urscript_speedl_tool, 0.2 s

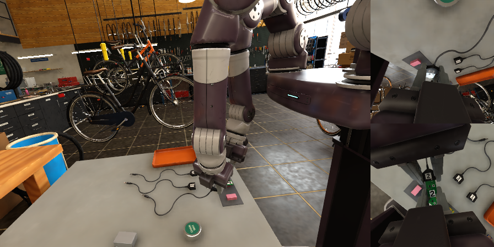R 82 359 486, -37 89 -25, -80 -18 57, 23. L 56 356 448, 9 89 44, -81 -19 55, 30. Camera 412, -3 32 95, 100 9 0

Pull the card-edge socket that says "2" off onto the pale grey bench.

speedl(in_tool([0.000, 0.000, 0.000, 0.00, 0.00, 0.00]), a=5) # right
rq_move(220) # right
speedl(in_tool([0.022, -0.001, -0.011, 0.00, 0.00, 0.00]), a=5) # left
rq_move(203) # left
